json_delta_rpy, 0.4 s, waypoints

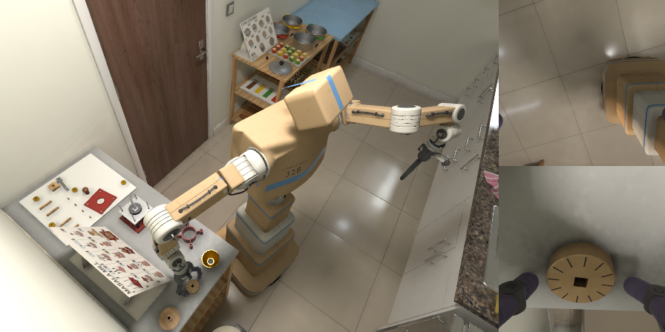R 104 -560 27, 31 9 -95, -26 97 0, 70, tips 0 -44 146, 0 42 147. L 385 414 402, 0 0 -100, 0 -100 0, 126, tips 0 75 146, 0 -74 147. Base. Camera 415 -675 1305, -41 45 -79, 64 76 10

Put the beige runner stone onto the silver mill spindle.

{"right": {"position": {"x": -0.3, "y": -0.5, "z": -7.0}, "rotation": {"roll": -0.1, "pitch": 0.0, "yaw": 0.0}, "grip": 0.54, "thumb": {"thumb_x": 0.0, "thumb_y": 2.5, "thumb_z": 0.0}, "index": {"index_x": 0.0, "index_y": -2.3, "index_z": 0.0}}, "left": {"position": {"x": 0.2, "y": 0.4, "z": -0.1}}}
